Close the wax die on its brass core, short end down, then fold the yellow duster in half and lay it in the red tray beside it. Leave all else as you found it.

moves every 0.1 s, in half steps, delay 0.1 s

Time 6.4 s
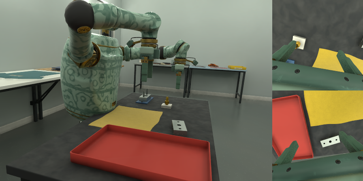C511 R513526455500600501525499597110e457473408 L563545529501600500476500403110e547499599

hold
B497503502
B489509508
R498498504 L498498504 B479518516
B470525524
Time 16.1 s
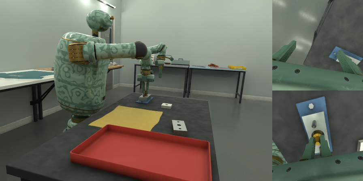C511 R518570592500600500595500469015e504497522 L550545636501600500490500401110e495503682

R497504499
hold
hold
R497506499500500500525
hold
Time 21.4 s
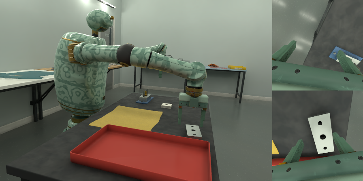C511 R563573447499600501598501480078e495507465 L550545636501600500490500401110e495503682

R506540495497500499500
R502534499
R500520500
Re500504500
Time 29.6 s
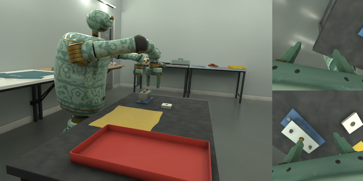C511 R532557581500600500562500421080e504489515 L508565643500600501489501401084e464507700

R532500478500536500500 L480486390
R531500476499536498491 L480486390498502501493e601514447
R531500476499536498500 L480488390
R530500479501536497494 L480488390500502500493
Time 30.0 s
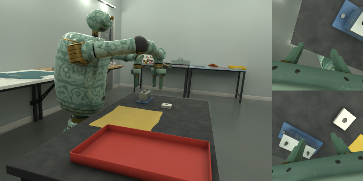C511 R539557577500600500540500408069e504490514 L504563620500600500488500401071e485511690

R530500479502538499500 L480486388
R531500476500538500494 L480486390500500500494
R531500476500536500500 L480486390
R530500479499536498495 L480488392498500501494
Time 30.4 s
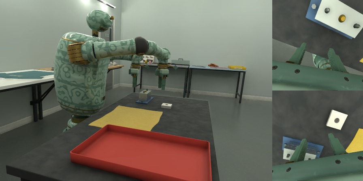C511 R546557572499600500514500401057e505491513 L500560597500600501488501401058e506509668

R528498480499534498500 L481488396e558490386
R526498481499532498500 L483488404e544492397
R519500484502524499500 L486490425e528492420
R513500489502516499500 L491494449e515494448
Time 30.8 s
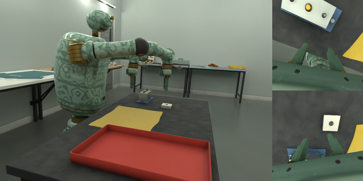C511 R551558568500600501490501401052e505493513 L496558577500600501488501401052e516506647

L497496475e507500477
R500498500499502498497 L498498492498500501497
R498498501499500498497 L500498500
R500498500
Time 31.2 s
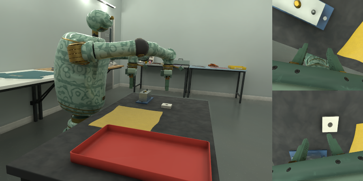C511 R552558568500600500488500401049e505493512 L496558575500600500488500401049e516506644

hold
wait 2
B499498499
B497491495
B494481490
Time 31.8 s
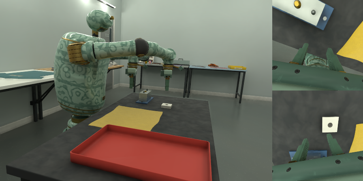C511 R552558567500600500488500401049e504493511 L496558574500600500488500401049e516506642

B491471485
B488462480
R498498496500500500500 B485455476
R497498499 B483450473
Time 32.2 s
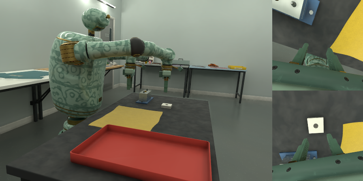C511 R545558544500600500482500402049e494493492 L490558555499600500482500402049e514506622

B483447471
B483446471
B483447472
B483450473
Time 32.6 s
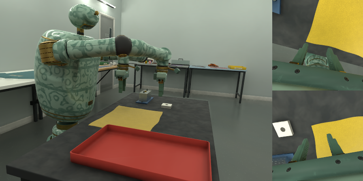C511 R534558516500600500475500403049e478493465 L480558530500600500475500403049e508506593

B485456476
B488464481
B492472485
B495482490
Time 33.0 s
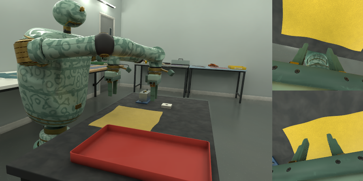C511 R523557492500600500469500405049e465493446 L469557510500600501469500405049e503506572

hold
L500500503
hold
hold
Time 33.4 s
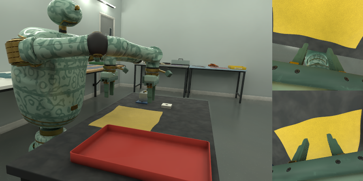C511 R521558488500600500468500405049e463493444 L468558506500600500468500405049e502506570

hold
hold
hold
R503516500 L504516499
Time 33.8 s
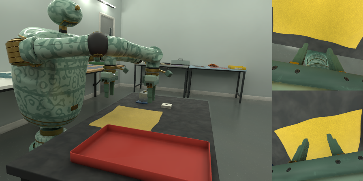C511 R521558488500600500468500405049e463493444 L468558506500600500468500405049e502506570

R506536501500498500500 L509536495500498500500
R511560501500494500500 L515560493500496500500
R515574503500494500500 L518574491499494498500
R510578503500496500500 L515576493e488572507
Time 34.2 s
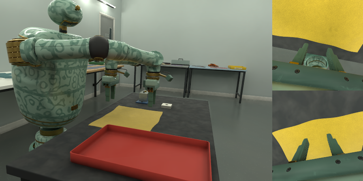C511 R523567488500600500470500405049e464500447 L470567505500600500469500405049e501515570

R506568501 L509568496
R503552500 L503552498
R500536500 L499538498
R498526501 L497528500
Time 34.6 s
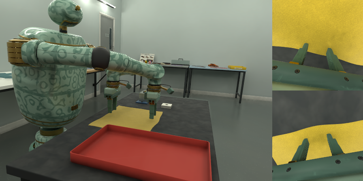C511 R524580489500600500471500404049e464508450 L472580504500600500471500404049e499525571

R498520501 L498522501
R500512500 L498514501
hold
hold
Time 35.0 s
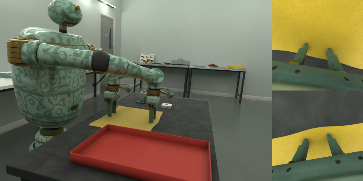C511 R524583489500600500471500404049e464510451 L472583504500600500471500404049e498527572

R500506500
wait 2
R502508499498500501490 L498508501501500502490
R502508499498500501490 L498508501501500502490
R502508499497500500490 L498508501500500500490
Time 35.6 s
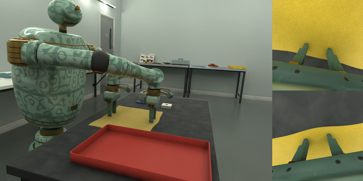C511 R524583489500600501471501404039e464510451 L472583504500600500471500404041e498527571

R501506494497500500490 L498508501500500500490
R501506494497500500490 L498508501500500500490
R500506493498500501490 L498508501501500502490
R500506493498500501490 L500508500501500502490
